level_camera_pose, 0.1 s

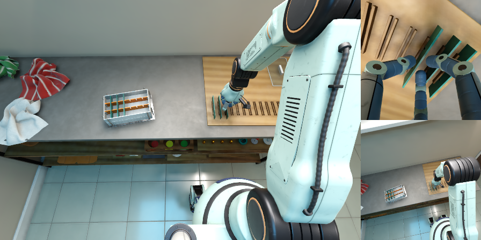R 227 693 414, 0 100 -1, -100 0 0, 18, tips 0 -17 146, 15 9 146, -14 8 146. Base. Camera 739, 0 90 43, 100 0 0
R557673353500600499400500500018t500500500i500500500m500500500 B500500500

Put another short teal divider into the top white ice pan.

R557675353500600500400500500010t500504500i496497500m503498500
